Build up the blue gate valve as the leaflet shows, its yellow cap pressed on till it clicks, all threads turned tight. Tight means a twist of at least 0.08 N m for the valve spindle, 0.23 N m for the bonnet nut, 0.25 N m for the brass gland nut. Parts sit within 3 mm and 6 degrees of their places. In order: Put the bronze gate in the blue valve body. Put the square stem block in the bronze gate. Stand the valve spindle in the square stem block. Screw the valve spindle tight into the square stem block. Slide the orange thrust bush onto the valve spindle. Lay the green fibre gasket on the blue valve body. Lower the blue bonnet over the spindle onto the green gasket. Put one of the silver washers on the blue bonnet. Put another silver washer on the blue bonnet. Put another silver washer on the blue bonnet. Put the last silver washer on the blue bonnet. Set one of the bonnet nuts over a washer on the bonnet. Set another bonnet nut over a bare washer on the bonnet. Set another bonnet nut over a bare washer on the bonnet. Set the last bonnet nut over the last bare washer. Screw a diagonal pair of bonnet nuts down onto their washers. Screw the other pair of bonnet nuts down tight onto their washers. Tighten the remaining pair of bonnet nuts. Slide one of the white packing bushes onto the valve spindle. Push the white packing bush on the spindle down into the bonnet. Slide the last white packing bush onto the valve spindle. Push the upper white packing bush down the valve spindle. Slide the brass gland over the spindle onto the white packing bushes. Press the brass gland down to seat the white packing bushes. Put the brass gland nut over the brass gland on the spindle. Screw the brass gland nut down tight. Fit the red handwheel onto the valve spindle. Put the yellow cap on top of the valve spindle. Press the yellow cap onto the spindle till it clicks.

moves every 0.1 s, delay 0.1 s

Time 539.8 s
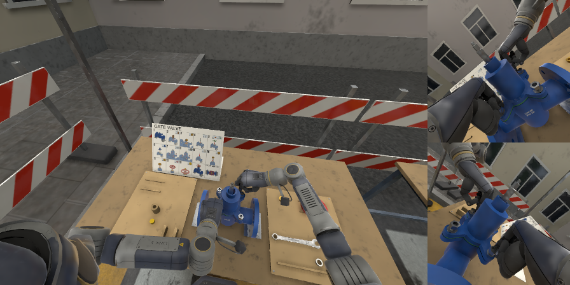C545 R530662338463593506409463517000t521544580i517548625m506543575r490540566l477539560e583624258 L505663317506593537484538409000t521456580i517451625m506456574r490460566l478461560e418622276

R509499498 L499499490
R510499496 L498499488i500501500
R509499495 L497499489
R508500495 L495499490i500499500
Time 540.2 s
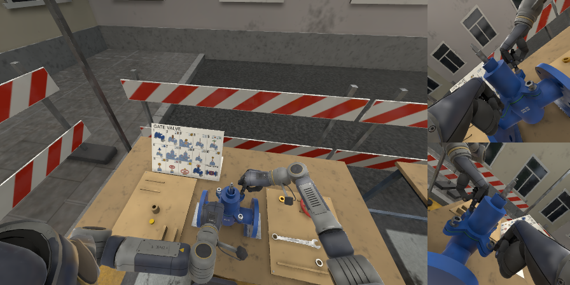C545 R534662338463593506409463517000t521544580i517547624m506543575r490540566l477539560e583624258 L505663313506593537484538409000t521456580i517454624m506456574r490460566l478461560e419622275

R506500495 L495500492
R500499493i500502501 L492500499
R494499491 L490500506
R493500491i500502501e500502493 L491500505
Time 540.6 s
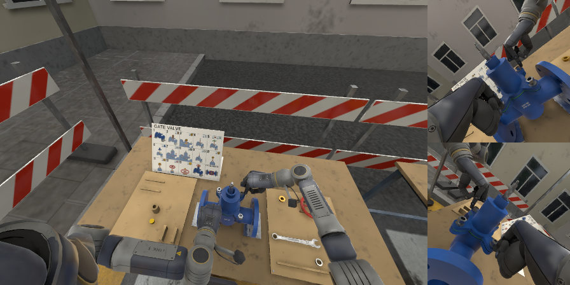C545 R536662336463593506409463517000t521544580i518545624m506543575r490540566l477539560e584624257 L503663312506593537484538409000t521456580i518455623m506456574r490460566l478461560e417621276

R494500490i499504501 L491499503i499494502
R495500492i499505502 L492499503
R495500494i498506502 L493500505
R493500497i498507503 L496500507i498493502
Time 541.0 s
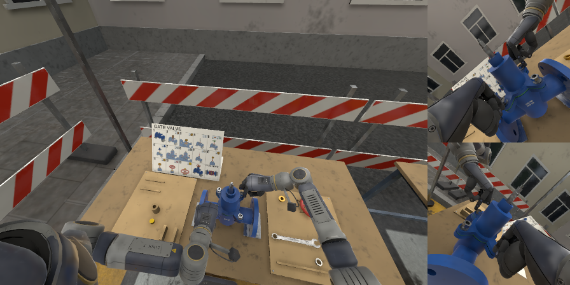C545 R534663334463593506409463517000t521544580i518543623m506543575r490540566l477539560e583626254 L500663313506593537483537409000t521457580i518457623m506456574r490460566l478461560e414619278

R490500500i498508503 L499500509i498492503
R489500502 L501500511
R489499503i498509503 L503499510i498492503
R491499504i499506502 L504499509
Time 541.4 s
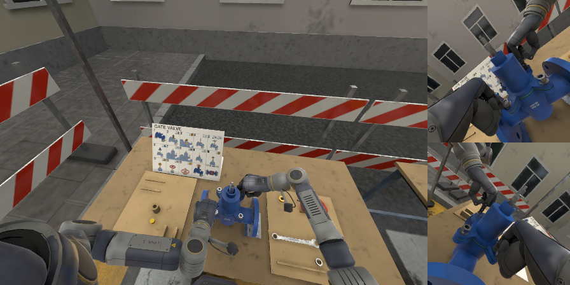C545 R531663333463593506409463517000t521544580i517547624m506543575r490540566l477539560e583626254 L499663317506593537484538409000t521456580i517453624m506456574r490460566l478461560e413618279

R493500503i499504501 L504500507i499496501
R498499503i500498499 L506500500i500502500
R503498505i501496499 L507499493i501504499
R505499507 L508499493
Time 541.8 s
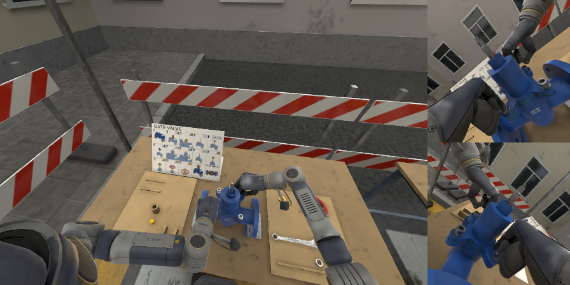C545 R529663335463593506409463517000t521544580i517549625m506543575r490540566l477539560e582626255 L501663318506593537484537409000t521456580i517449626m506456574r490460566l478461560e415619278

R504500508 L509500496
R503500508i500498499 L509500496i500503499
R504499505 L507500495i500504499
R506499500 L503499493i500504499
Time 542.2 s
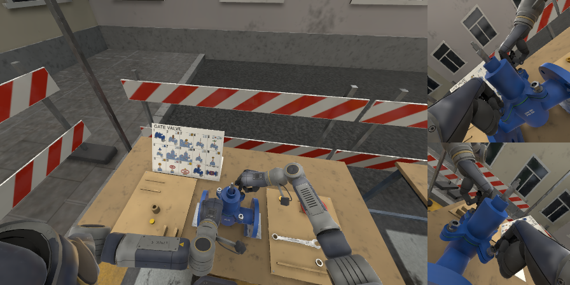C545 R530663338463593506409463517000t521544580i517548624m506543575r490540566l477539560e583624259 L505663316506593537484538409000t521456580i517450625m506456574r490460566l478461560e418621276

R507499498i500501501 L499499491i500503499
R505499498i500501501 L498499493
hold
Ri500497499 Li501505498
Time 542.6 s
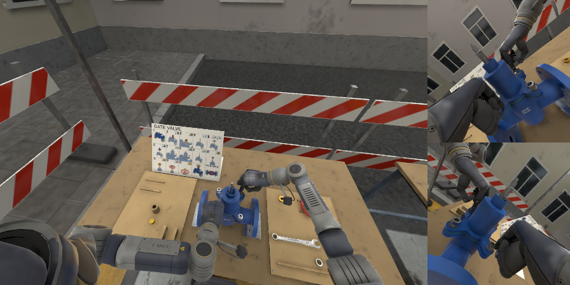C545 R532663339463593506409463517000t521544580i517552626m506543575r490540566l477539560e583624259 L505663314506593537484538409000t521456580i517451625m506456574r490460566l478461560e419622276

R500500498i501494498
hold
hold
Li500501500
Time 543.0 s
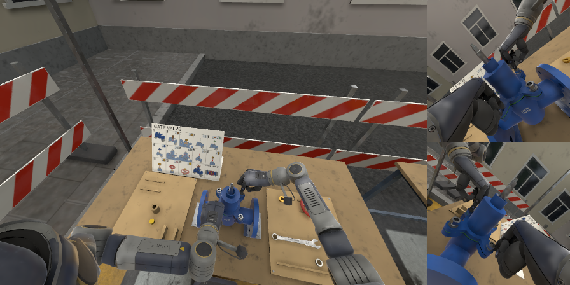C545 R533663339463593506409463517000t521544580i517547624m506543575r490540566l477539560e583624259 L505663314506593537484538409000t521456580i518453624m506456574r490460566l478461560e419622276

R500500497 L498500499
R503500496 L497500496i500502499
R506500496 L496500492i500502499
R507500495 L496499491
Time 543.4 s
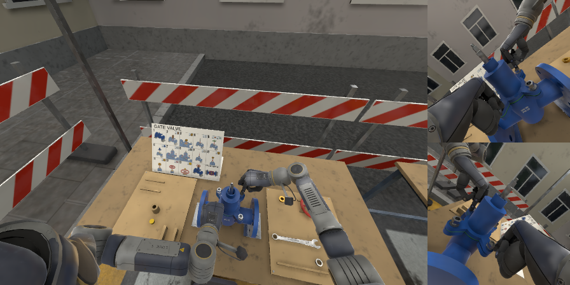C545 R534663338463593506409463517000t521544580i518546624m506543575r490540566l477539560e584624258 L505663313507593537484538409000t521456580i518454624m506456574r490460566l478461560e419622276

R507499495 L495499492
R500499493 L493500498i500499501
R493499491 L491500505i499498501
R493500491i500502501 L491500506i500498501
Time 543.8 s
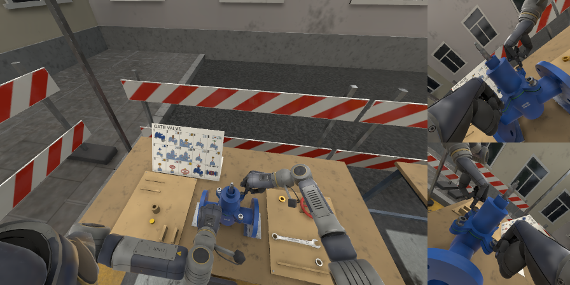C545 R535663336463593506409463517000t521544580i518544623m506543575r490540566l477539560e584624257 L503663311506593537484538409000t521456580i518455623m506456574r490460566l478461560e417621277

R495500490i500502501 L490500504i499497501
R495499491i499503501 L491500502i499495502
R495499494i499504501 L493499503i499494502
R493500498 L497499506i498491503
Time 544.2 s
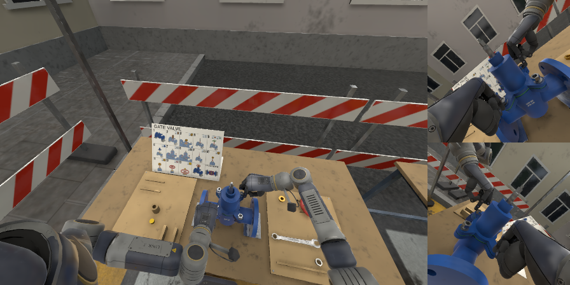C545 R534663333463593506409463517000t521544580i518543623m506543575r490540566l477539560e582626254 L499663313506593537484538409000t521456580i518458622m506456574r490460566l478461560e414618279

R491500500 L500499509i499493502
R489500501e501499503 L502499511i498490503
R490500503i499507502 L503499510i498491503
R492500504i499506502 L504499509i498490503
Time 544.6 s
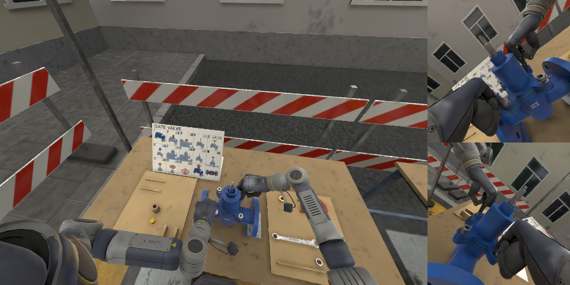C545 R531663333463593506409463517000t521543580i518544623m506543575r490540566l477539560e583626254 L499663317506593537484538409000t521456580i517454624m506456574r490460566l478461560e414618279

R493499503i498507502 L505500507
R498499504i498508502 L506500500i500502500
R504499506i499504501 L507499494i501504499
R505499507i500502501 L508499494
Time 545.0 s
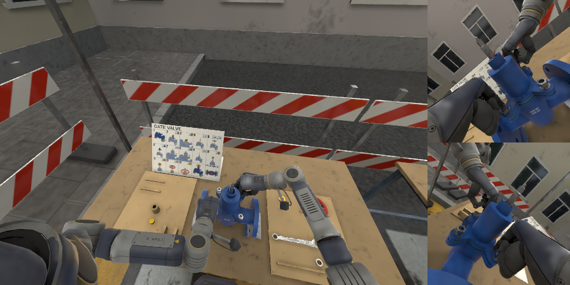C545 R529663335463593506409463517000t521544580i517548625m506543575r490540566l477539560e582626255 L501663318506593537484537409000t521456580i517449625m506456574r490460566l478461560e415619278

R503499508 L508500496
R503499507i500498500 L508500496i500503499
R504499505i500497499 L506500495i500504499
R506500501 L502499493i500504499
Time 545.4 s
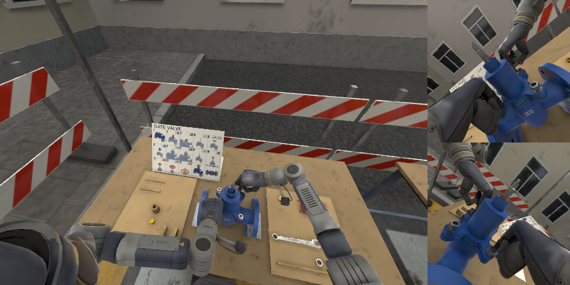C545 R530662338463593506409463517000t521544580i517549625m506543575r490540566l477539560e583624258 L505663316506593537484537409000t521456580i517451625m506456574r490460566l478461560e418621277

R508500498 L499499490
R509499497 L498499489
R509499496 L497499489
R509499495 L496499489
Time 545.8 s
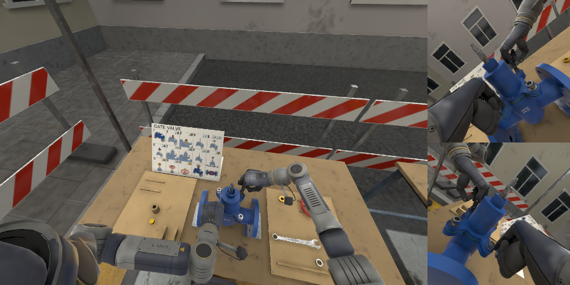C545 R534663338463593506409463517000t521544580i517549625m506543575r490540566l477539560e584623258 L505663313507593537484538409000t521456580i517449626m506456574r490460566l478461560e419622277

R506499494i500499500 L494499491i501506498e496499497
R499499492 L490499498i501507498
R492500490 L488500505
R493500491 L490501506i500499500
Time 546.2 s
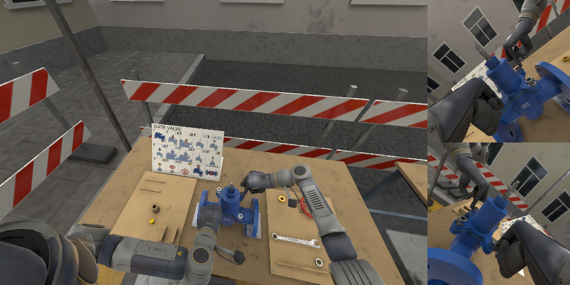C545 R536663337463593507409463517000t521544580i518545623m506543575r490540566l477539560e584624257 L503663312506593537484538409000t521456580i518455624m506456574r490460566l478461560e417621277

R494500490 L491500504i500498501
R496500492 L492499503i499494502
R495500494i499505502 L493499504
R493500497i499506502 L496500506i498493503
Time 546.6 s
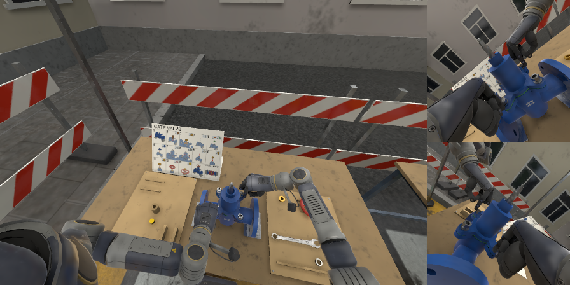C545 R534663333463593506409463517000t521544580i518543623m506543575r490540566l477539560e583626254 L499663313506593537484537409000t521457580i518457623m506456574r490460566l478461560e414618278

R490500500i499507503 L499499509i498492503
R489499502i499508503 L501500510i499493502
R490499503i498509503 L503500510i498491503
R491500503 L504500510
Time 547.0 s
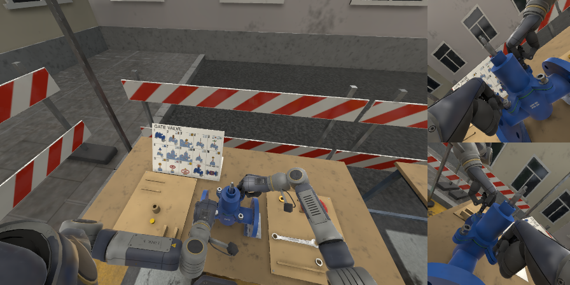C545 R531663333463593506409463517000t521544580i518547624m506543575r490540566l477539560e582627254 L499663317506593537484538409000t521456580i517454624m506456574r490460566l478461560e414618279

R493500503i499504501 L504500507i499494502
R499499504i500498499 L506499500i500499500
R504498506i501496499 L508499494i500502499
R505499507 L508499494i501503499
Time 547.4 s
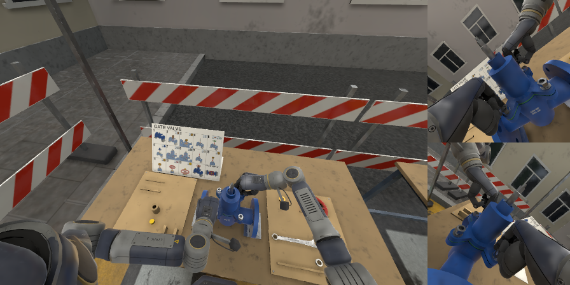C545 R529663335463593506409463517000t521544580i517549625m506543575r490540566l477539560e581626255 L501663318506593537484537409000t521456580i517449625m506456574r490460566l478461560e415619278

R503499508e505494509 L508499496
R503500507i500498499e505494508 L508500496
R504500505i500497499 L506500495
R506499501 L502499493i500503499
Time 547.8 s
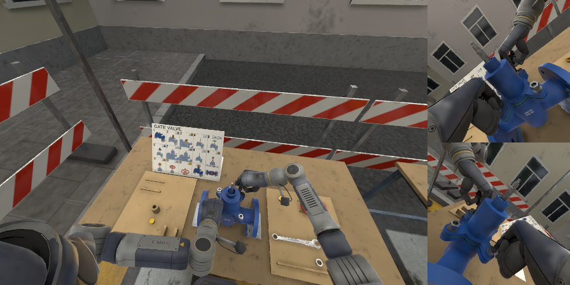C545 R530663338463593506409463517000t521544580i517548625m506543575r490540566l477539560e583624259 L505663316506593537484537409000t521456580i517450625m506456574r490460566l478461560e418621277

R508499498 L499499490
R509499497 L498500490
R509499496 L497500489i500503499
R509499495 L496499489
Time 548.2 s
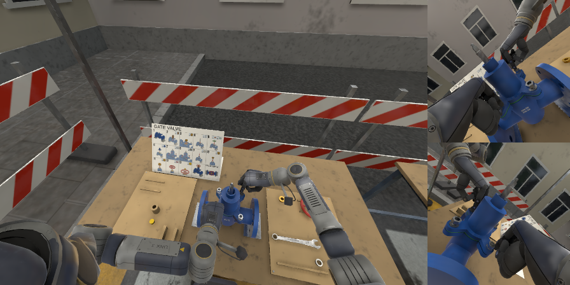C545 R534663338463593506409463517000t521544580i517551625m506543575r490540566l477539560e584623258 L505663313507593537484538409000t521456580i517448626m506456574r490460566l478461560e419622276

R507500494i501496499 L494499491i500504499
R500500493 L491500499i500504499
R493499491i500501500 L489500506
R493499490 L490500506i500501500
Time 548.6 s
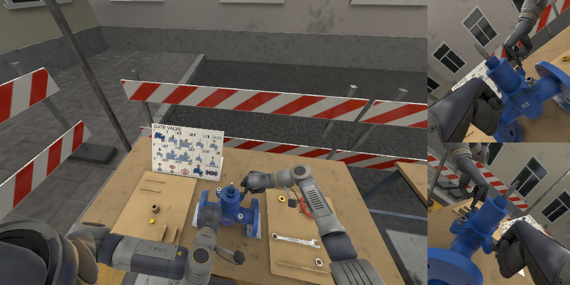C545 R536663337463593507409463517000t521544580i518545624m506543575r490540566l477539560e584624257 L503663311506593537484538409000t521456580i518455624m506456574r490460566l478461560e417621278

R494500490i499502501 L491500504i499496501
R495499492 L492500503i499496502
R495500494i499503501 L493499504i499493502
R493500498i499506502 L496499507
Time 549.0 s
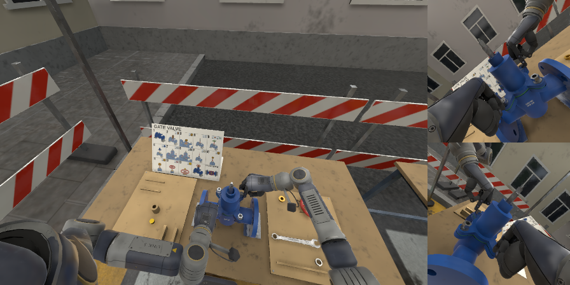C545 R534663333463593506409463517000t521544580i518543623m506543575r490540566l477539560e583626254 L499663313506593537484538409000t521456580i518458622m506456574r490460566l478461560e414618279

R491500500 L499500509i499494502
R491499502i498508503 L501500510i498492503
R491499503i498509503 L503500509i498492503
R491500504i499508502 L504500509i499493503
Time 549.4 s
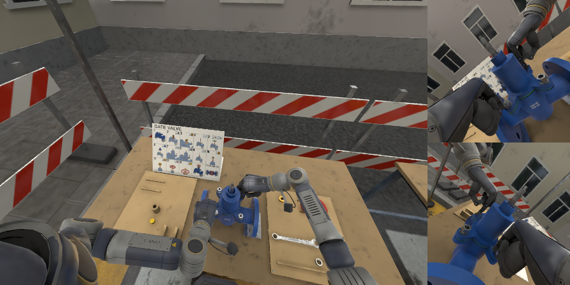C545 R531663333463593506409463517000t521544580i517546624m506543575r490540566l477539560e582626254 L499663317506593537484538409000t521456580i518455623m506456574r490460566l478461560e414617280

R492500503i499504501 L505500507i499495502
R499499504i500501500 L506499500i500501500
R504498506i500499500 L507499494
R505499507 L508499494i501503499
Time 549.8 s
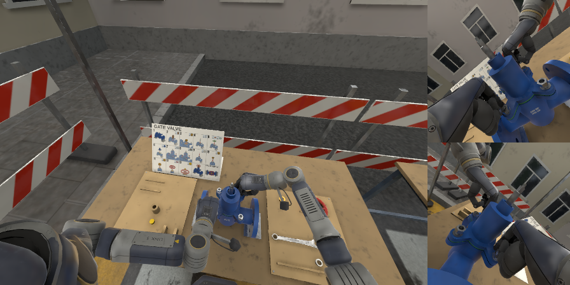C545 R529663335463593506409463517000t521544580i517548625m506543575r490540566l477539560e582626255 L501663318506593537484537409000t521456580i517450625m506456574r490460566l478461560e415618279

R503499507 L509500496
R503500507i500498499 L508500496
R504500505i500497499 L506500495
R506499501i500498499 L502499493i499501500
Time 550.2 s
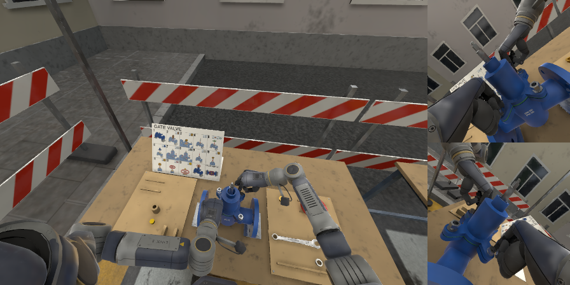C545 R530663338463593506409463517000t521544580i517548625m506543575r490540566l477539560e583624259 L505663316506593537484537409000t521456580i517451625m506456574r490460566l478461560e418621278

R507499498 L499499491
R505499498i500499500 Li500503499
L499500496i501506498
R501499498 Li501506498
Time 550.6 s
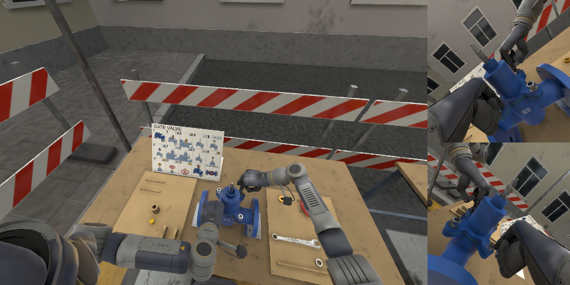C545 R532663339463593506409463517000t521544580i517551625m506543575r490540566l477539560e583624259 L505663314506593537484538409000t521456580i517449625m506456574r490460566l478461560e419621277

hold
hold
Ri501495498 Li500501500
R500500498i501494498
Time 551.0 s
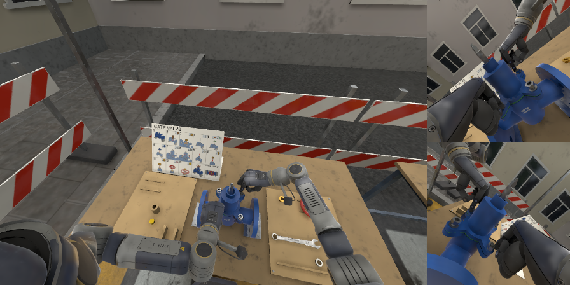C545 R533663339463593506409463517000t521544580i517551626m506543575r490540566l477539560e583624259 L505663314506593537484538409000t521456580i518454624m506456574r490460566l478461560e419622277

R503500497i501495498 L497500496
R507499496i501494498 L496499492
R508499496e506498499 L496499490i500501500
R506499495i500497499 L495500492
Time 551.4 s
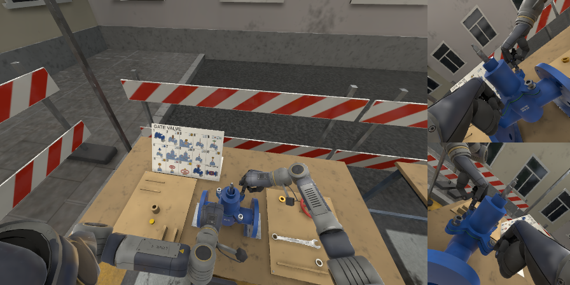C545 R535663338463593506409463517000t521544580i517547624m506543575r490540566l477539560e583624258 L505663312506593537484538409000t521456580i518454624m506456574r490460566l478461560e419621277

R500499493 L493500499i500499500
R494499491i500502501 L491500505i500498501
R494500490i499503501 L490500505i500498501
R495500490 L490500503i500498501
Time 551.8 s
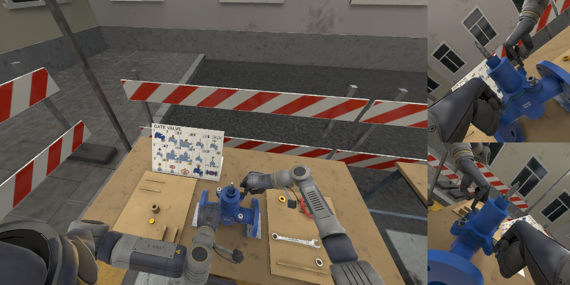C545 R535663336463593507409463517000t521544580i518543623m506543575r490540566l477539560e584624256 L502663312506593537484538409000t521456580i518456623m506456574r490460566l478461560e416620279

R495500492 L491500503i499497501
R495500494 L493499504i499495502
R493500497 L496499507
R490500500 L500499509i499494502
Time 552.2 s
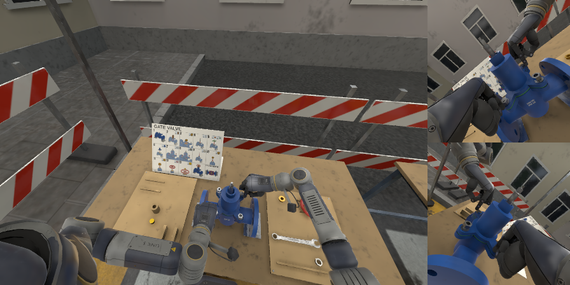C545 R534663333463593506409463517000t521544580i518544623m506543575r490540566l477539560e583626253 L499663313506593537484537409000t521456580i518457623m506456574r490460566l478461560e414617280

R488500501i499508503 L502500509i498493502
R488500503 L503499509i498493502
R490500504i499506502 L504499510
R493500504i499505501 L505500508
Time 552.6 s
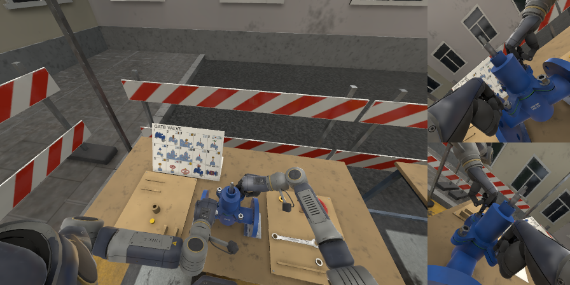C545 R530663334463593506409463517000t521544580i517549625m506543575r490540566l477539560e583626254 L499663318506593537484538409000t521456580i518454624m506456574r490460566l478461560e414617280

R499499504i499500500 L507500500i499494502
R504498505i500499500 L508499494i499497501
R505499506 L508499493i500499500
R503500507 L508500496i500502499
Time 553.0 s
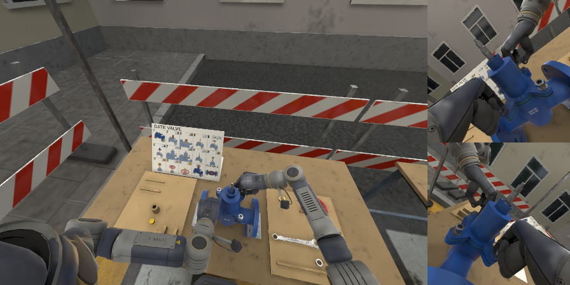C545 R529663336463593506409463517000t521544580i517550625m506543575r490540566l477539560e582625256 L502663317506593537484538409000t521456580i517449625m506456574r490460566l478461560e416619279

R503499508i501497499 L507500496i500502499
R504499505 L506500495i501504499
R506500501 L503499493i501504499
R508499498i500498499 L499499491
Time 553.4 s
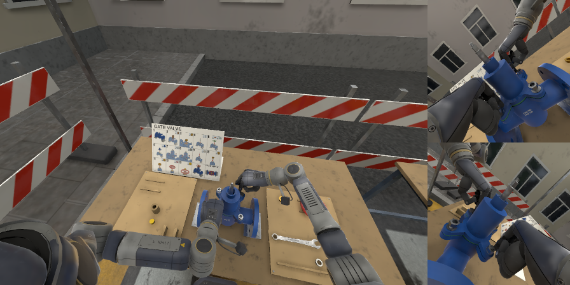C545 R531663339463593506409463517000t521544580i517549625m506543575r490540566l477539560e583624259 L505663316506593537484537409000t521456580i517450625m506456574r490460566l478461560e419621278

R509499497i500498499 L498499490
R509500496i500494498 L497500489i500505498
R508499495i500497499 L496500488i501509497
R507499494i500499500 L494499490i501510497
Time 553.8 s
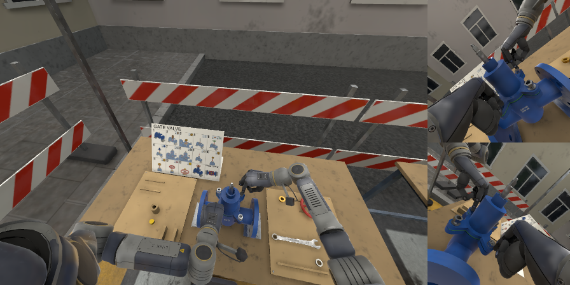C545 R535663338463593506409463517000t521544580i517547624m506543575r490540566l477539560e583624258 L505663312507593537484538409000t521456580i517447626m506456574r490460566l478461560e419621278

R500499493 L490499497i501513496
R492499490i500502501 L488499504i501510497
R492499490 L490500505i500499500
R494500490 L491500503
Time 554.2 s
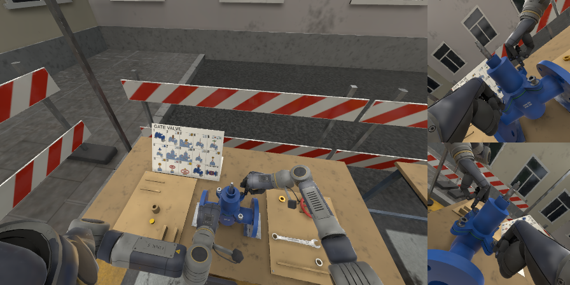C545 R535663335463593507409463517000t521544580i518543623m506543575r490540566l477539560e584625256 L502663312506593537484538409000t521456580i518458622m506456574r490460566l478461560e417619279

R496500492i499505502 L492500502i499496502
R495500494i499506502 L494499503i499494503
R493500498i499507502e502499500 L498499505i499495502
R490500500 L500499508i499494502
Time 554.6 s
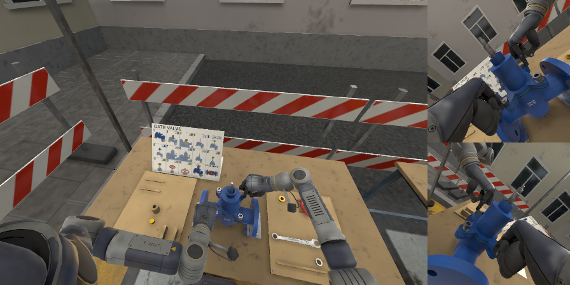C545 R534663333463593506409463517000t521544580i518544623m506543575r490540566l477539560e582626253 L499663313506593537484537409000t521456580i518457623m506456574r490460566l478461560e414617281

R490499502i499506502 L501500510i499494502
R489499503i498506502 L502500511i498489504
R491500504i498507502 L504500512i498488504
R493501504i498506502 L506499512i497486505
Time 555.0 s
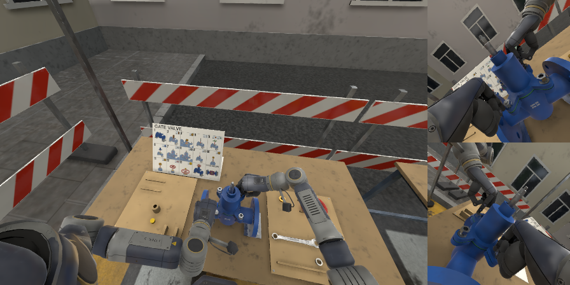C545 R530663334463593506409463517000t521544580i517548625m506543575r490540566l477539560e583626255 L499663317506593537484537409000t521457581i519461621m506456574r490460566l478461560e414617282

R500500506i500501500 L505499508i497483506
R507499508i500498499 L503499504i496480507
R507500508 Li500499500
R503499506i500497499 Li501505499
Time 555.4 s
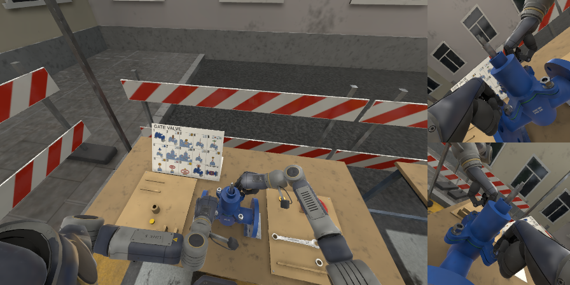C545 R529663336463593506409463517000t521544580i517551625m506543575r490540566l477539560e582625256 L499663319506593537484537409000t521456580i516445627m506456574r490460566l478461560e413617280

R501498505 L499499497i501506498
R501499504
R500500503i500498499
R497500502i500499500 Li500501500
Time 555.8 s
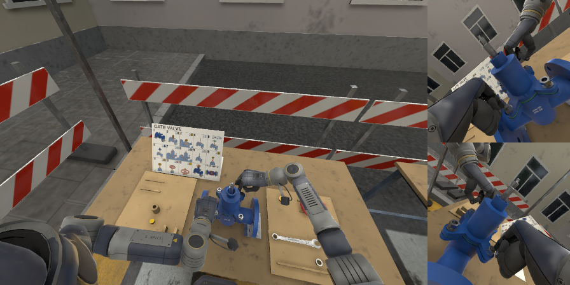C545 R530663339463593506409463517000t521544580i517548624m506543575r490540566l477539560e583624259 L500663319506593537484538409000t521456580i517452624m506456574r490460566l478461560e414617281

R497500501 L500500499i500502500
Li500501500
Li500499500
hold
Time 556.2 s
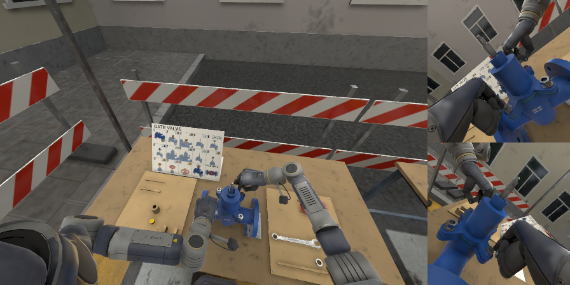C545 R529663340463593506409463517000t521544580i517548624m506543575r490540566l477539560e583623260 L499663319506593537484538409000t521456580i517453624m506456574r490460566l478461560e414617281

hold
R500496499 L500497499i500498501
R500493499 L500493499i500498501
R500488499 L500488499
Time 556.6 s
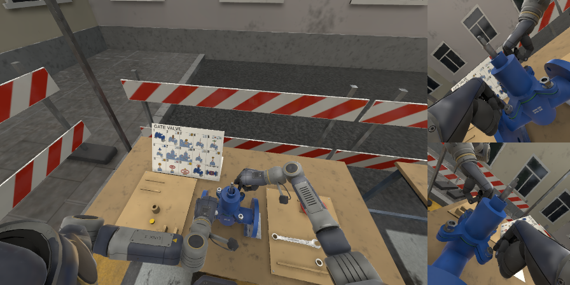C545 R529662340463593506409463517000t521544580i517548624m506543575r490540566l477539560e583623260 L499662319506593537484538409000t521456580i518453624m506456574r490460566l478461560e414617281

R500483499 L500483499
R500479499 L500480499
R500479499 L500479499
R500483499 L499483499
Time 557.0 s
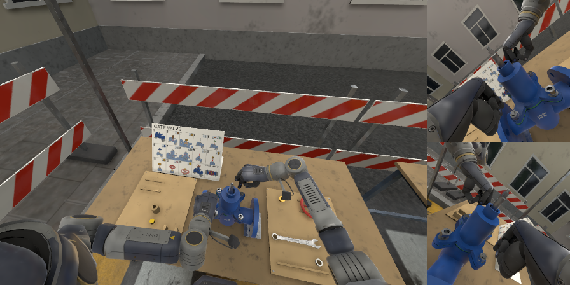C545 R529654340463593506409463517000t521544580i517548624m506543575r490540566l477539560e584623260 L500654319506593537484538409000t521456580i518452625m506456574r490460566l478461560e413616281

R500489499 L500489499
R500494499 L500494500
L500498499
hold
